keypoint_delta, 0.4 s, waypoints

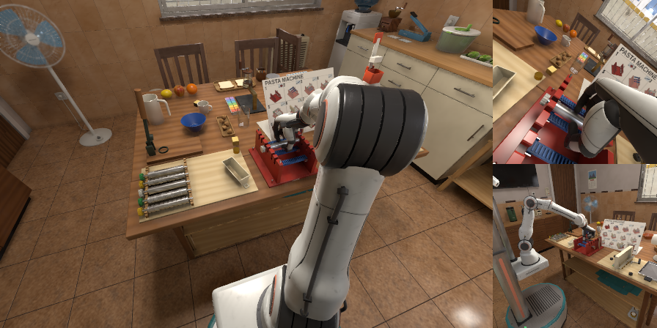R 154 581 678, -2 100 -1, -35 0 94, 13, tips 24 42 155, 25 91 156, 9 63 97, -14 59 85, -31 57 77. Base. Head -18 46. Camera 675, 0 72 70, 100 0 0

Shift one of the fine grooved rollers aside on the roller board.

R500496500498500505502500497t500500500i499500500m500499507r500498508l501500506 B500500500 E501500
